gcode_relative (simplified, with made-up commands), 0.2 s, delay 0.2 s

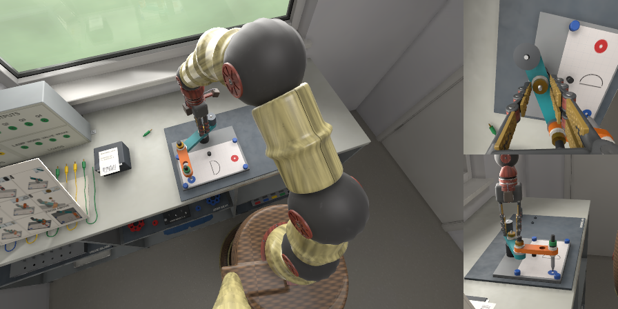R 546 263 124, 0 1 -100, -89 -45 0, 36. Camera 40 188 875, 44 -5 -90, -10 -99 0

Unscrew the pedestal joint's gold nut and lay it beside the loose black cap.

G91 G1 X0.1 Y0.1 Z0.4 A0.0 B-0.1 C-23.9 S36.3
